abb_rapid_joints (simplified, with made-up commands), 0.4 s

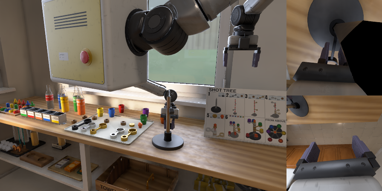R joints -21 125 16 124 114 -66 20, 398 -365 1238, 0 0 -100, 34 -94 0, 94. L joints 63 8 -100 71 84 -70 -94, 463 -30 871, -24 -10 -97, -37 93 0, 28. Torso joints 561. Base. Camera -432 -508 1294, 78 58 -23, 59 -81 0
T_ROB_R: MoveAbsJ [-21.4,125.0,15.8,123.8,113.6,-65.5,20.2], v10, fine, tool0;
T_ROB_R: g_MoveTo 94.0;
T_ROB_L: MoveAbsJ [63.1,8.3,-100.3,71.2,84.0,-69.6,-94.5], v10, fine, tool0;
T_ROB_L: g_MoveTo 28.0;
Set_torso [561.4];
Set_base [0.0,0.0,0.0];

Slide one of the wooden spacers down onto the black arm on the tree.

T_ROB_R: MoveAbsJ [-21.4,125.0,15.9,123.8,113.6,-65.5,20.2], v10, fine, tool0;
T_ROB_L: MoveAbsJ [64.9,21.8,-102.0,88.8,81.6,-68.2,-87.8], v300, fine, tool0;
T_ROB_L: g_MoveTo 47.0;
Set_base [0.0,-0.1,0.0];
